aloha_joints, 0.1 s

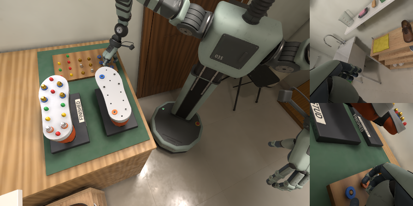R joints 143 58 -78 114 -61 14 -65, 200 -552 52, 0 0 -100, 94 -33 0, 20, tips 13 17 91, 14 62 91, 5 37 62, -8 34 55. L joints 150 21 49 97 55 -18 -17, 546 135 380, 0 0 -100, -100 0 0, 81, tips 13 10 103, 18 -89 104, 3 -89 105, -11 -90 102. Torso joints 811. Base. Camera 750 -158 737, -53 -8 -84, -38 91 15
[2.615, 0.369, 0.851, 1.687, 0.967, -0.306, -0.294, 1.00, 0.013, 0.010, 0.103, 0.018, -0.089, 0.104, 0.003, -0.089, 0.105, -0.011, -0.090, 0.102, 2.491, 1.015, -1.364, 1.996, -1.057, 0.236, -1.135, 0.25, 0.013, 0.017, 0.091, 0.014, 0.062, 0.091, 0.005, 0.037, 0.062, -0.008, 0.034, 0.055, 0.811, 0.000, 0.000, 0.000]

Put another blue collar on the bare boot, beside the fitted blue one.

[2.615, 0.368, 0.852, 1.687, 0.968, -0.306, -0.294, 1.00, 0.013, 0.010, 0.103, 0.018, -0.089, 0.104, 0.003, -0.089, 0.105, -0.011, -0.090, 0.102, 2.484, 1.045, -1.335, 1.979, -1.037, 0.248, -1.143, 0.26, 0.013, 0.016, 0.091, 0.014, 0.062, 0.092, 0.005, 0.037, 0.062, -0.008, 0.034, 0.055, 0.811, 0.000, 0.000, 0.000]
